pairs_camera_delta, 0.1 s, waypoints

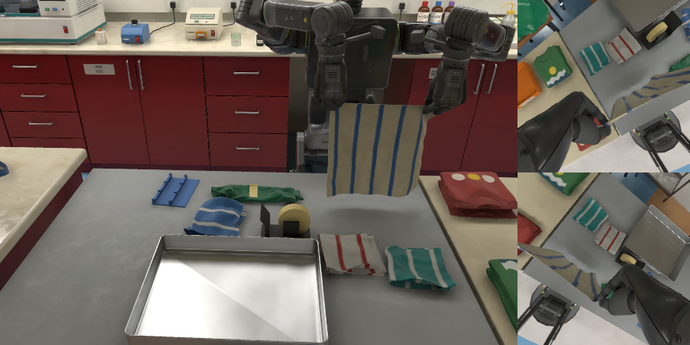R 196 -174 1114, 11 34 94, -2 94 -33, 0, tips 9 42 124, 17 48 125, 6 45 63, -10 43 56, -22 42 51. L 426 -163 1111, -6 33 94, 2 -94 33, 0, tips 13 -39 125, 16 -53 126, 7 -45 63, -10 -43 56, -22 -42 51. Base. Camera 1520, 0 -86 -51

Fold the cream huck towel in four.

R: position x=+0 y=+0 z=-1 rotation rx=-0.6 ry=-0.2 rz=+0.2 thumb thumb_x=+8 thumb_y=+19 thumb_z=-7 index index_x=+4 index_y=-18 index_z=-8 middle middle_x=+0 middle_y=+0 middle_z=+1 ring ring_x=+0 ring_y=+0 ring_z=+0 little little_x=+1 little_y=-1 little_z=+1 | L: position x=+1 y=+0 z=+1 rotation rx=-0.6 ry=+0.1 rz=-0.3 grip=+1 thumb thumb_x=+4 thumb_y=-21 thumb_z=-8 index index_x=+4 index_y=+21 index_z=-9 middle middle_x=+0 middle_y=+0 middle_z=+0 ring ring_x=+0 ring_y=+0 ring_z=+0 little little_x=+1 little_y=+0 little_z=+1 | base forward=+0 left=+1 turn_left=+0.0
